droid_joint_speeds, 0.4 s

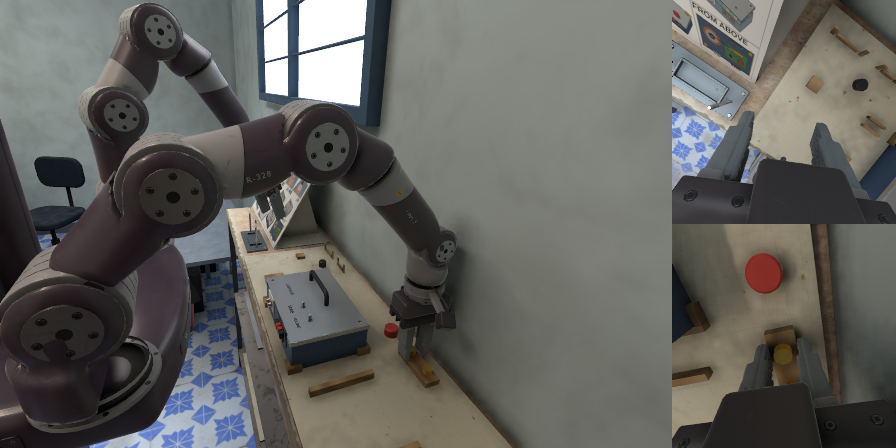R joints -4 41 22 72 0 44 -84, 538 -155 886, 0 0 -100, 100 -3 0, 28. L joints 24 -2 21 124 -2 19 2, 372 329 1008, 28 14 -95, 42 -91 -1, 60. Torso joints 695. Base. Camera 196 -556 1336, 36 85 -38, 93 -37 5

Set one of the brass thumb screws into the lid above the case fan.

[0.00, 0.01, 0.00, -0.01, 0.00, 0.01, 0.00, 0.90, 0.00, 0.00, 0.00, 0.00, 0.00, 0.00, 0.00, 0.36, 0.000, 0.000, 0.000, 0.000]
